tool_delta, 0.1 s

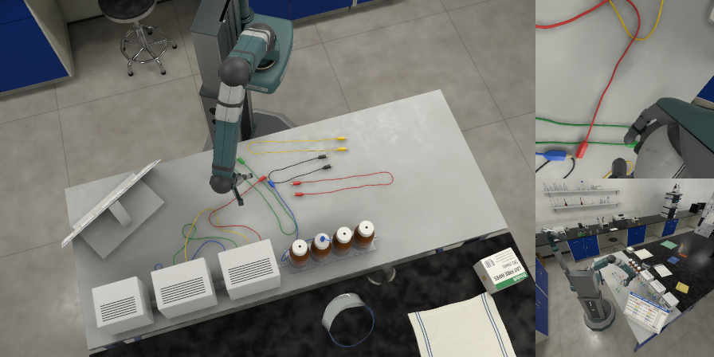R -132 1853 842, 67 55 49, -70 69 19, 13, tips 17 27 106, 18 67 108, 6 43 74. Base. Camera 1943, -3 91 41, 100 3 0

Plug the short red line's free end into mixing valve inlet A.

R500493522500510530501t500500500i500500500m500500500 B500500500
